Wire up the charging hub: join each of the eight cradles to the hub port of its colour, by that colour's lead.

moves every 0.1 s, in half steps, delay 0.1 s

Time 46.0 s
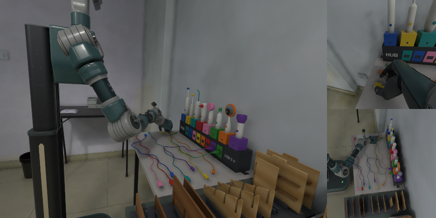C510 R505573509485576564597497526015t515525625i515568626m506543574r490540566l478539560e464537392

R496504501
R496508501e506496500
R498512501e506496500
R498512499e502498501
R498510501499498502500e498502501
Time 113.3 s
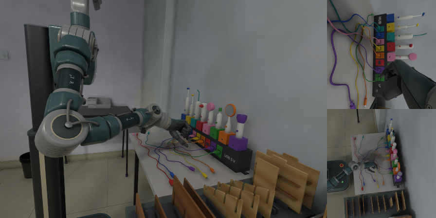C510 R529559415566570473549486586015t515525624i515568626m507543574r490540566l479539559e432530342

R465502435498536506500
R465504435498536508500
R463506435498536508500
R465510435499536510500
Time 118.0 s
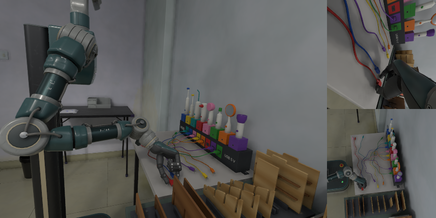C510 R511578377522578442594499535009t514529624i515565626m507543574r490540566l479539559e409536350

Rt500504500i501492499
Rt500504500i501491499
Rt500501500i501494499
Rt501505498i502491497m500500499r500500499
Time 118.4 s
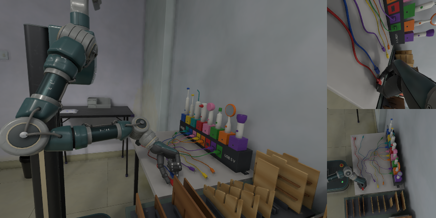C510 R511578377523578442594499535005t515532625i515561627m507543574r490540566l479539559e409536350

Rt501509497i502487496m500500497r500500497l500500498
R501500502t501512496i502486495l501500497
R512490508m500500497r500500497
R524476516499496502500t501510497i502488496m500500497r500500497l501501497
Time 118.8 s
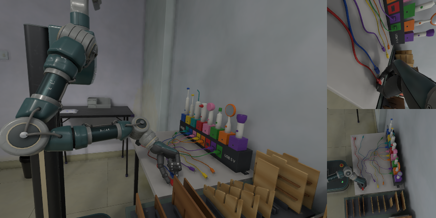C510 R512578378522578442594499535003t515533624i516559626m507543572r490540563l479539557e411536350

R531464522498484501500t501506499i501492498m500500497r500500497
R536456527500474500500t501505499i501494498m500500497r500500497l500500498
R538452528500466500500t501506498m500500497r500501498l500501498
R539452531500464500500m500501498l500501499
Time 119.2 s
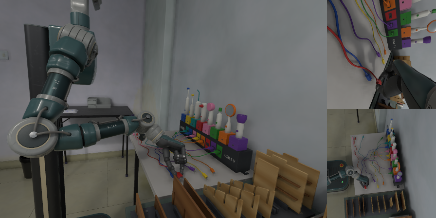C510 R519570382529578445588500547004t515532625i516559626m507544568r490540560l479539554e420533345

R540452533500462500500t500508498i501493498
R542452534502462501500t500507499i501494499
R540452533502462501500t500508498i501492498r499501500
R539454537500464500500t501508498i501491497m500500499r499501499
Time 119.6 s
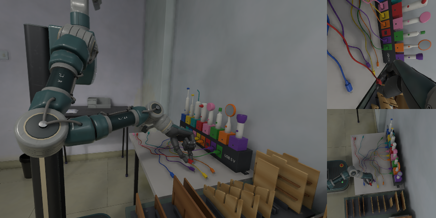C510 R529560390543578455571500570005t515532624i516560626m507544566r490541559l479540554e433524337

R536456540500464500500t501509497i502489496m500500498l500501499
R532460545502462499500t501511497i502488496r500501498l500501498
R526468552502462499500t501512496m500500498r500501498
R518480560502462501500t502513496i502488496r500501498
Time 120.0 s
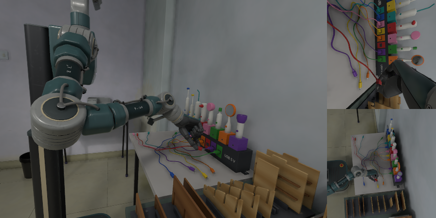C510 R537551399554578469549500587004t515532624i516559626m507545565r490542558l478541552e446516333

R505494566502462501500
R496502570500462500500t501512497l500500499
R491506570500462500500
R496508570502462501500
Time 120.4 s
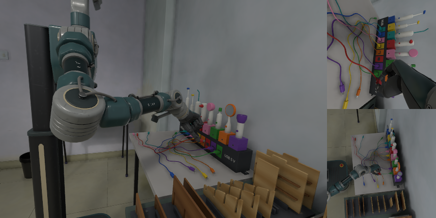C510 R539550412560578484526500597004t515533624i516559626m507545564r490543556l478541551e453513334

R500512569502464501500
R506518564502464501500
R516528559500462500500
R527538550500462500500
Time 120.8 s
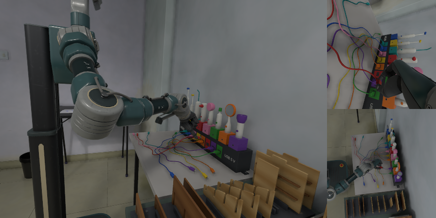C510 R540554429562579503495500600004t515533624i516559626m507545564r490543556l478541551e464513342

R531544543500462500500
R533544535501464498500
R531540528501468498500
R525532522502476501500t501508498i501491498m500501499
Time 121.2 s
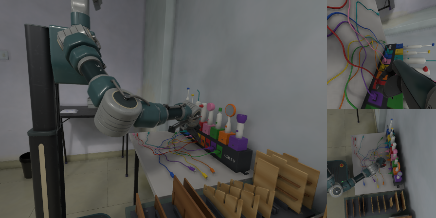C510 R547562438559579518471500596004t515533624i516559626m507545564r490543556l478541551e470515350

R518524518502486501500t501505499i500494499m499500500l500500501
R509516513t501506498m499500502r500499501l501500502
R502506507m500499503r500499502l501499502
Ri501493498r500499502
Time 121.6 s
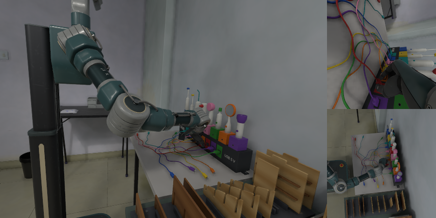C510 R551569442556579525460499592005t516532624i515560627m506545564r490542557l478541552e474518358

hold
hold
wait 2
R498500499
hold
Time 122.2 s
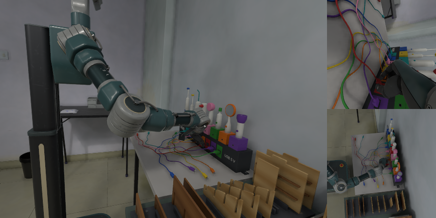C510 R551569442557578525460499592004t516532624i515560626m507544566r490542558l479540553e474518358

R496498499
hold
R498498501
Rt500507498m500500501r500500501l500500501
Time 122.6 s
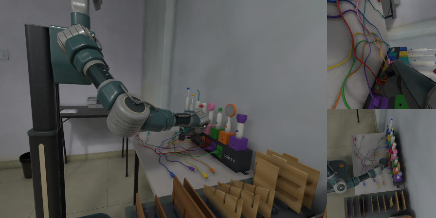C510 R551569442557579525460499592004t516532624i515560626m507544566r490542558l479540553e474518358

R505496506498498499500t501509498i502491497m499500500r500501500
R510494507498494501500i502490497m500500499r500501499l500501499
R512494508498494501500t501510498m500501498r500501498
R509496505t501510497m500501498l500501498
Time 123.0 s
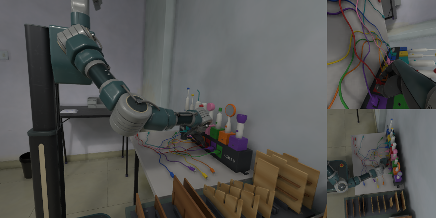C510 R553568443555579526458500591004t516532624i516559626m506544566r490543558l478541553e475518359

R507498504m500500498r500500498
R507498504
R505498504
Ri501489496m500500499
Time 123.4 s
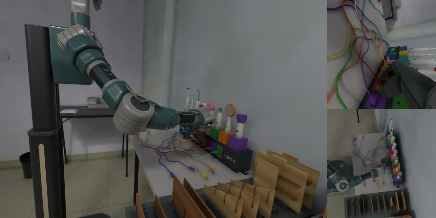C510 R555568443555579526457500590004t516533624i516560626m507545563r490543556l478542551e477518362

Rt500512497i501487496
Rt500514496i502485495
Rt501517495i503483494
R503498503501500496500t502525490i505475489m500500501
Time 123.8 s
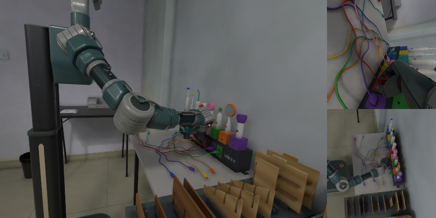C510 R555568443555579526457500590003t516533624i516559626m507545563r490543556l478542551e477518362

R505498504502500492500t503529487i506470485
R508498502503498490500t502529487
R510498501503498490500m500500499
R510498501502498492500t501528488
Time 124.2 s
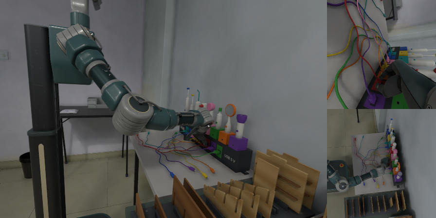C510 R556568444558577528456501590002t517534624i516559626m507545564r490543556l478542551e476518362

hold
hold
R511498503
R515498507
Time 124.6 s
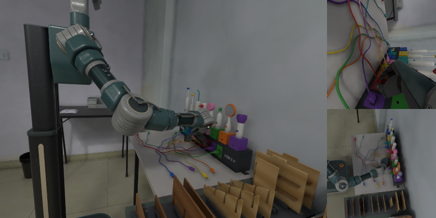C510 R556568444559576529455501589002t518534624i516559626m507545563r490543556l478542551e476519362

R519496506501500496500
R522496504
R524496503501500498500
R528498504501498498500
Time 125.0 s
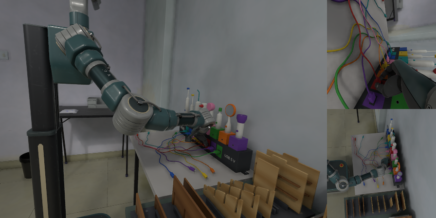C510 R557568444558575530454501589002t519535624i516559626m507545563r490543556l478542551e477519364

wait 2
R518496503
hold
Rt499520492i505475490
R505496506t499507498i501491498
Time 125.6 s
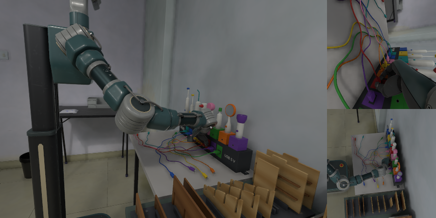C510 R558568444558576530452501588001t520536623i515560626m507545563r490543556l478542551e478519365

R494496507t500499500i500501500
R494496507i500501500
Rt500499500i500502500
Rt499499500i499503500
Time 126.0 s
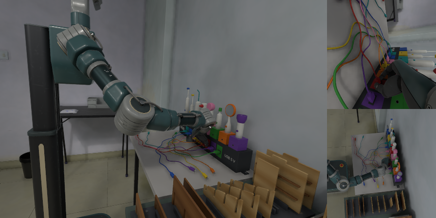C510 R558568444559575530453501588005t521533624i515562626m507545562r490543556l478542551e477519364

R494498505t498496500i499506500m500500502r500499501l500499501
Rt496495500i500504499r500499504l500500503
R496496501t494495500m500500505l501498505
R488488498502502501500t494496500m500497506r500499507l501499503
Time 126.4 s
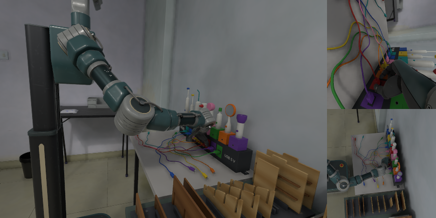C510 R557568445559575530453501588013t519528624i515567626m507545564r490542559l478541553e477519363

R476480495503506503500t497499500m500499507r500499505l501498503
R470476497506514508500t500501500i500499500r500499504l501499503
R468474501509520513500m499501504
R465472506509526517500r500500502l500500502
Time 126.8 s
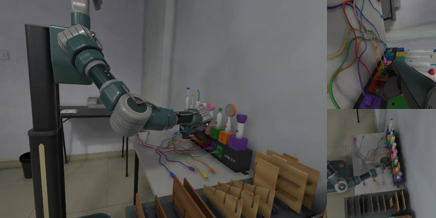C510 R553564444558576529460496591014t515526624i515567625m507543572r490540565l479539558e474518357

R462472509511530520500t500501500
R459476517513530521500
R460480521513530521500
R460482528513530521500
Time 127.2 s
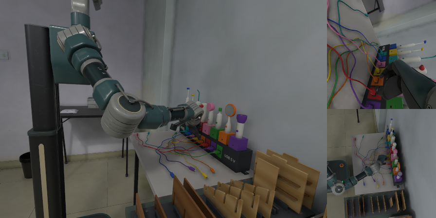C510 R545558446552582523482484597012t515527624i515566626m506543574r490540566l479539559e470518353

R464486531513532519500
R464490535513532519500
R468494538513532519500
R470496537513530519500
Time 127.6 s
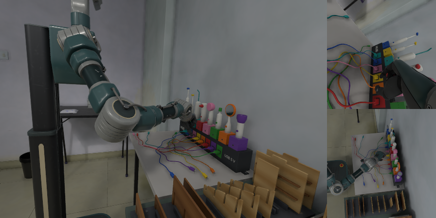C510 R538556452546587521504475597012t515527624i515566626m506543574r490540566l479539559e467522354

R472498538513530519500
R474498538513532519500
R473498540514532517500
R475498541514532515500
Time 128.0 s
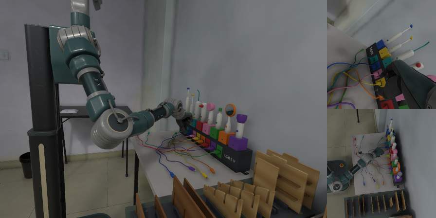C510 R531556461537591520534467588012t515527624i515566626m506543574r490540566l479539559e458534365

R477500541516532517500
R481500542516530517500
R483500543514530515500
R485498543514532515500
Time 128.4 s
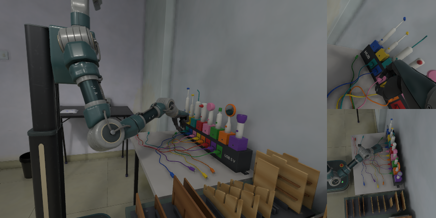C510 R527556469530593523557463573012t515527624i515566626m506543574r490540566l479539559e449543380

R485498542516532515500e461524568
R487500542517530513500e479512550
R489500543517530513500e490506539
R491500543517530513500e497502539
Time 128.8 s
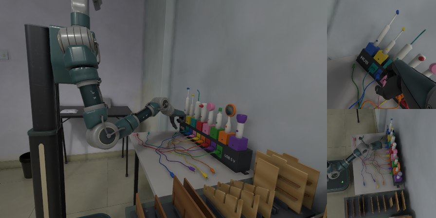C510 R525556477526593528574463556012t515527624i515566626m506543574r490540566l479539559e444546390

R491500545517532513500e499502539
R492500546517532512500e503500539
R495498544519530512500e505498539
R497500543519530512500e507494538
